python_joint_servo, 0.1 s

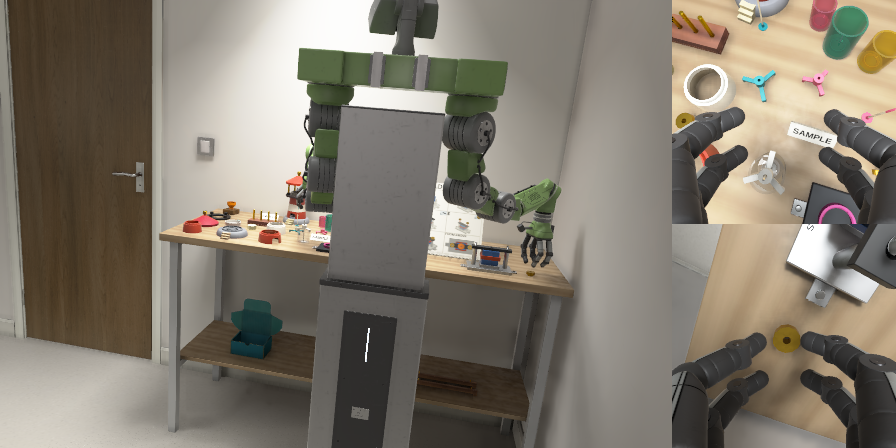R joints 40 10 48 44 46 -128 -20, 465 -517 55, 0 0 -100, 90 43 1, 27, tips 18 -22 147, 18 22 147, -18 22 147, -18 -22 147. L joints 15 -24 70 70 31 -101 119, 568 329 150, 52 15 -84, 24 -97 -3, 64, tips 18 40 147, 18 -40 146, -18 -40 146, -18 40 147. Torso joints 815. Base. Camera -1416 -90 544, 96 15 -22, 17 -98 8
right.servo_j([0.697, 0.178, 0.842, 0.763, 0.799, -2.227, -0.346])
right.gripper.move(0.027)
right.move_thumb(0.018, -0.022, 0.147)
right.move_index(0.018, 0.022, 0.147)
right.move_middle(-0.018, 0.022, 0.147)
right.move_ring(-0.018, -0.022, 0.147)
left.servo_j([0.260, -0.413, 1.223, 1.227, 0.535, -1.765, 2.085])
left.gripper.move(0.064)
left.move_thumb(0.018, 0.040, 0.147)
left.move_index(0.018, -0.040, 0.146)
left.move_middle(-0.018, -0.040, 0.146)
left.move_ring(-0.018, 0.040, 0.147)
torso.move(0.815)
base.move(0.000, 0.000, 0.000)

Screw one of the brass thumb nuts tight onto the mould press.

right.servo_j([0.688, 0.181, 0.797, 0.768, 0.757, -2.166, -0.375])
right.gripper.move(0.028)
right.move_ring(-0.018, -0.022, 0.146)
left.servo_j([0.260, -0.413, 1.220, 1.226, 0.532, -1.759, 2.082])
left.gripper.move(0.065)
